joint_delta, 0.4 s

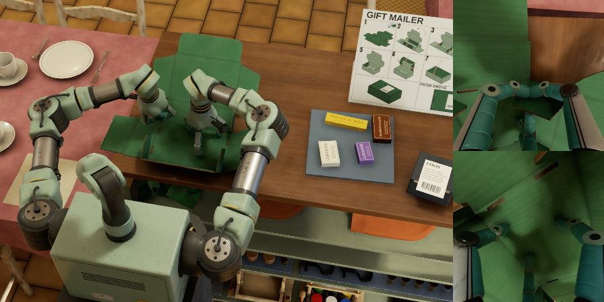R joints 102 12 -112 77 -99 88 96, 557 -44 16, 0 0 -100, -48 87 0, 82, tips 0 -44 145, 53 28 145, -37 23 144. L joints 85 25 -80 89 -145 111 55, 597 111 41, 27 0 -96, 84 48 24, 0, tips 0 7 132, 5 -1 132, -11 -3 132. Torso joints 292. Base. Camera -640 -411 1555, 60 15 -79, 21 -98 -3

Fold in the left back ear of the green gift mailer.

R479499493492492484503515t500488502i496500502m488505502 L469527482587476479574507t500486489i481509481m522509481 T499
